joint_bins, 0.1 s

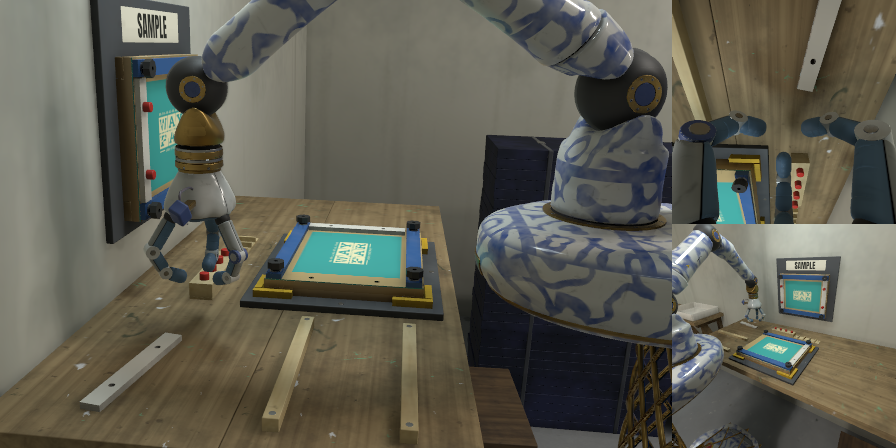R joints -17 51 -7 81 6 48 36, 594 120 75, 0 -2 -100, 89 -45 1, 42, tips 0 -30 133, 25 14 132, -25 14 132. Torso joints 572. Base. Camera 327 920 384, 11 -96 -27, -99 -12 3

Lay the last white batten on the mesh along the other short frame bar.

123 138 130 109 125 137 125 76 128 128 128 128 128 128 128 128 128 128 128 128 128
